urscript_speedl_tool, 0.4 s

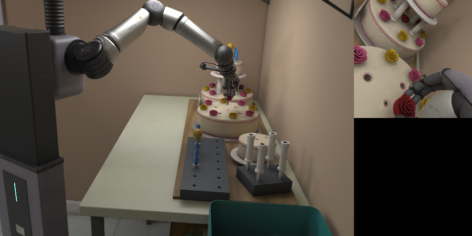R 218 385 1414, 0 100 0, 56 0 83, 25, tips 12 21 104, 20 58 105, 5 58 105, -8 35 48. Base. Camera 547, 1 32 95, 100 -3 0

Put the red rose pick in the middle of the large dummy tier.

speedl(in_tool([0.003, 0.021, 0.027, 0.00, 0.00, -0.04]), a=5)
rq_move(226)
set_thumb([0.000, 0.000, 0.000])
set_index([0.000, 0.000, 0.000])
set_middle([0.000, 0.000, 0.000])
set_ring([0.000, 0.000, 0.000])
set_base([0.000, 0.000, 0.000])
